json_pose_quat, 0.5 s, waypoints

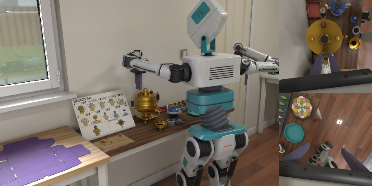R 221 -360 298, 0 0 -100, -85 -53 0, 128. L 532 296 272, -1 0 -100, -93 -36 1, 23. Base. Camera -1276 957 730, 91 -33 -25, -35 -93 -4
{"right": {"position": [0.221, -0.360, 0.298], "rotation": [0.002, -0.874, 0.485, 0.000], "gripper": 0.128}, "left": {"position": [0.532, 0.296, 0.272], "rotation": [0.002, 0.825, -0.565, -0.003], "gripper": 0.023}, "base": [0.000, 0.000, 0.000]}

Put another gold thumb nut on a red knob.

{"right": {"position": [0.220, -0.360, 0.298]}, "left": {"position": [0.532, 0.296, 0.263], "rotation": [0.002, 0.829, -0.559, 0.001], "gripper": 0.000}}
